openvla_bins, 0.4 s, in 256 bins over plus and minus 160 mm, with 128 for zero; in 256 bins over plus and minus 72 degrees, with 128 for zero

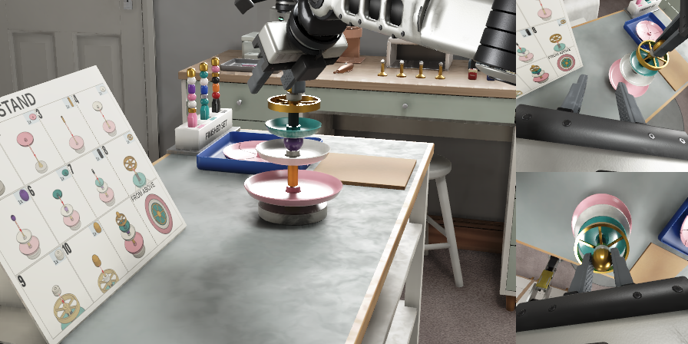R 60 -147 1332, 0 95 30, -36 -28 89, 27. L 20 -128 1136, -37 41 83, 87 -15 47, 44. Base. Camera 484, 0 -96 -30

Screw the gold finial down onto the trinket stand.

128 128 128 127 208 153 49 128 128 128 128 128 128 101 128 128 128
